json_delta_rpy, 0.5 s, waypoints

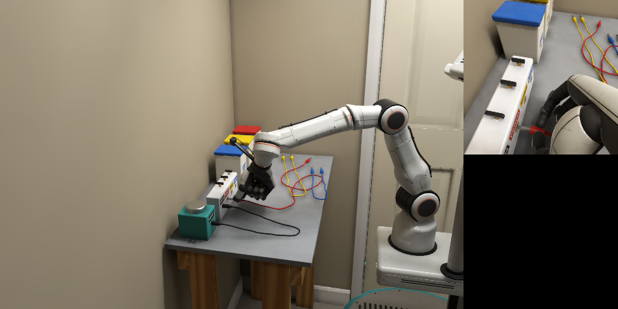R 678 168 886, 47 22 -85, -13 -94 -31, 1, tips 25 47 155, 29 75 157, 9 64 89, -14 61 79, -31 60 72. Base. Camera 283 1539 1624, 27 -89 -36, -96 -27 -4

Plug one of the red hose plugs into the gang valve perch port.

{"arm": {"position": {"x": 6.3, "y": -0.3, "z": 0.0}, "rotation": {"roll": 0.0, "pitch": -0.1, "yaw": 0.0}, "grip": 0.00, "thumb": {"thumb_x": 5.7, "thumb_y": 32.9, "thumb_z": -18.9}, "index": {"index_x": 4.4, "index_y": -29.1, "index_z": -22.1}, "middle": {"middle_x": 0.0, "middle_y": -0.5, "middle_z": 1.5}, "ring": {"ring_x": 0.0, "ring_y": 0.0, "ring_z": 1.0}, "little": {"little_x": 1.0, "little_y": -0.5, "little_z": 1.5}}, "base": {"forward": 0.3, "left": -0.2, "turn_left": 0.0}}
